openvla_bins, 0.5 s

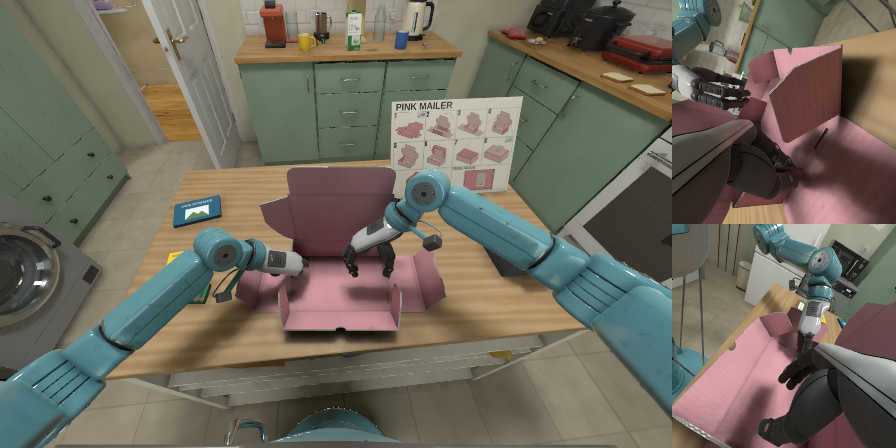R 77 105 551, 11 80 58, -98 0 19, 53, tips 15 14 124, 21 81 126, 4 83 125. L -112 120 632, 0 31 95, -100 0 0, 0, tips 14 -41 124, 21 -52 126, 4 -53 123. Base. Head 0 49. Camera 1379, 0 -66 -75

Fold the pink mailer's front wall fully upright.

157 130 103 106 125 114 102 128 132 128 128 120 128 128 121 128 128 128 128 128 128 128 2 128 128 128 128 129 127 128 128 128 128 128 128 128 128
